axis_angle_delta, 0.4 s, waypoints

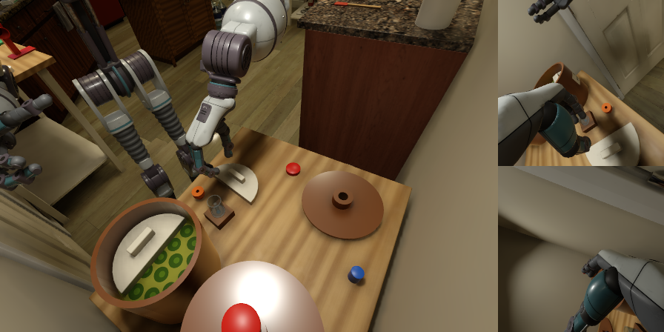R 411 -248 374, 56 80 21, 83 -54 -15, 119, tips 21 -14 152, 30 130 154, 6 130 155. L 519 22 149, 14 8 -99, -12 99 6, 39, tips 22 -28 153, 33 -87 155, 9 -87 155. Base. Camera 916 -162 628, -52 36 -77, 67 74 -11

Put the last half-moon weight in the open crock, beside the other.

right position: 0.0 0.0 0.0; thumb: 0.0 0.0 0.0; index: 0.0 0.0 0.0
left position: -0.9 4.0 -6.3; rotation: 0.18 -0.26 -0.95 1.6; gripper: 3.4; thumb: 0.0 -0.3 0.0; index: 0.0 0.2 0.0; middle: 0.0 0.1 -0.1
base: 0.0 0.0 0.0
